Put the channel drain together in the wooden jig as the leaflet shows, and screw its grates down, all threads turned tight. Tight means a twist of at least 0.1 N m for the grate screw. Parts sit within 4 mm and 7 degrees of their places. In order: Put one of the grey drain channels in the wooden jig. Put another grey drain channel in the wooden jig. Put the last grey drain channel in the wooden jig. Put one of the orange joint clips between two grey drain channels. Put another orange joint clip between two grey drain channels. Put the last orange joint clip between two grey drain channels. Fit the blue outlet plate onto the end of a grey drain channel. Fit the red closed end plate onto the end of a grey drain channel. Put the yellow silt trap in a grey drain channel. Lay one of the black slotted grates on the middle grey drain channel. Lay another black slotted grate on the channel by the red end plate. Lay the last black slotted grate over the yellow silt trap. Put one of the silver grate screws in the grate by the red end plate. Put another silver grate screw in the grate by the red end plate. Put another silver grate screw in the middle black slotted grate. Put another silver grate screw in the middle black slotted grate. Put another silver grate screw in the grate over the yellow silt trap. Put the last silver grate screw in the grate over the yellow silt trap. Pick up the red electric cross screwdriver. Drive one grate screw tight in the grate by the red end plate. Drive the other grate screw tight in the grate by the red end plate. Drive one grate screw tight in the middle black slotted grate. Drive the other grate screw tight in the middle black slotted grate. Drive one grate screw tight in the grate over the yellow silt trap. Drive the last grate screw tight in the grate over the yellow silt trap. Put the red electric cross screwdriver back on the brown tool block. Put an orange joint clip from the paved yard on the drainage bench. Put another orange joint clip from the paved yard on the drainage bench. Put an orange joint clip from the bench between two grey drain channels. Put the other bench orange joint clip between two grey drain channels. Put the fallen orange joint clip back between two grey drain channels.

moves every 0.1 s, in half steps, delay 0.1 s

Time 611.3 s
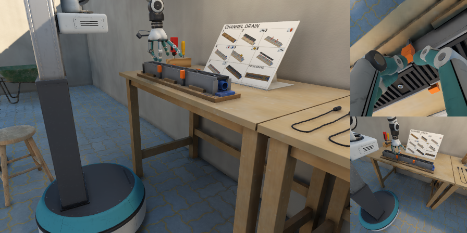C520 R476529564502600499584499554151t500484647i523492647m569595629r432595630l478493647e430376552

R500470498
R500484498502500501500
R500492498
hold
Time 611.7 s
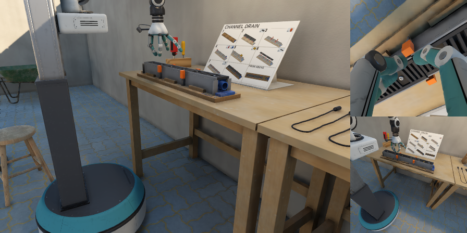C520 R476525564500600500584500554151t500484647i523492647m569595629r432595630l477493647e427374550

hold
Rm500499501
Rm494491508
Rm493491509
Rm493491508
Rm493490508
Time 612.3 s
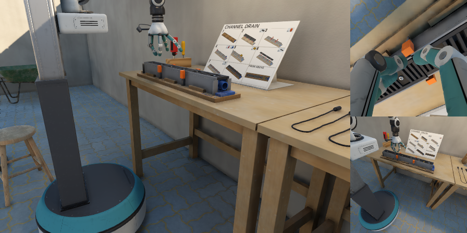C520 R476525564500600500584500554145t500484647i523492647m564588636r432595630l477493647e426374550

Rm493490507
Rm493491506
hold
Rm497496502
